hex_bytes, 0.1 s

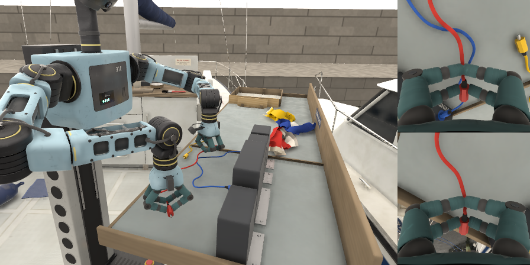R -78 436 569, 0 100 0, 94 0 34, 0, tips 19 -4 107, 19 6 108, -19 13 108, -19 -11 107. L 44 435 923, 1 100 0, -58 1 82, 0, tips 19 4 107, 19 -5 107, -19 -11 107, -19 13 107. Base. Camera 493, 0 35 94, 100 -1 0

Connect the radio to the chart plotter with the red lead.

7C582780A8057F66A9FFF80080080080080080080080080080080080083376180C7FB7F5948FEF800800800800800800800800800800800800800800800
